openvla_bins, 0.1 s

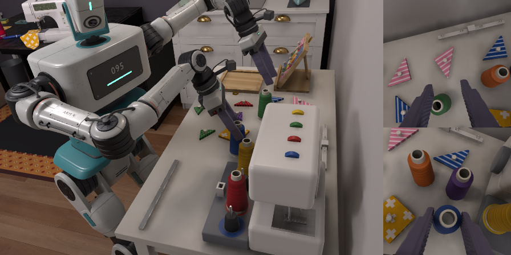R 140 9 1020, 53 71 46, -6 57 -82, 45. L 264 -168 1121, 48 80 35, -41 56 -72, 46. Base. Camera 703, -11 -82 -56

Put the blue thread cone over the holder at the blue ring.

125 119 118 128 129 129 70 128 128 128 128 128 128 92 128 128 128
